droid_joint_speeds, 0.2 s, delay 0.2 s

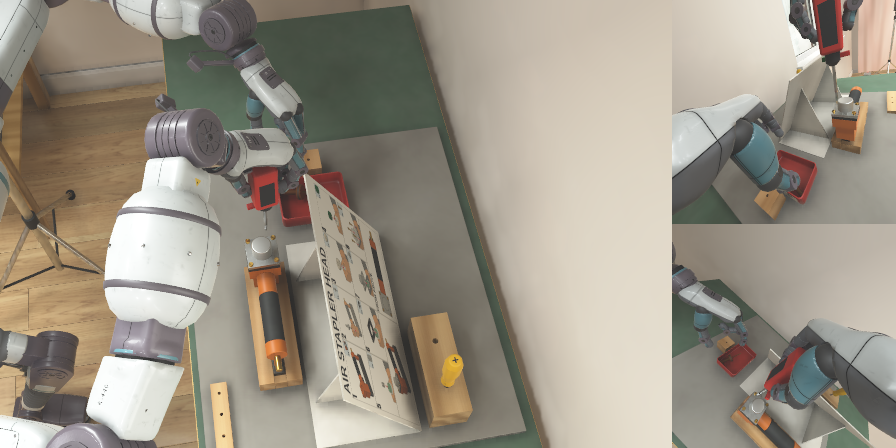R joints 148 18 -77 97 84 -84 55, 685 170 349, -2 2 -100, 88 48 -1, 35, tips 24 29 153, 29 85 155, 6 84 154. L joints -16 98 62 111 117 -47 -5, 690 354 191, 7 -35 -94, -84 49 -24, 48, tips 22 -11 153, 22 -104 155, 9 -54 93. Torso joints 273. Base. Camera 816 -545 1465, -1 50 -87, 100 4 2

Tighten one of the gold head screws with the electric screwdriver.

[-0.03, 0.01, -0.05, 0.08, -0.08, 0.04, 0.10, 0.83, 0.000, 0.000, 0.000, 0.000, 0.000, 0.000, 0.000, 0.000, 0.000, 0.01, -0.01, 0.01, 0.00, 0.00, -0.01, -0.01, 0.60, 0.000, 0.000, 0.000, 0.000, 0.000, 0.000, 0.000, 0.000, 0.000, -0.003, 0.000, 0.000, 0.00]
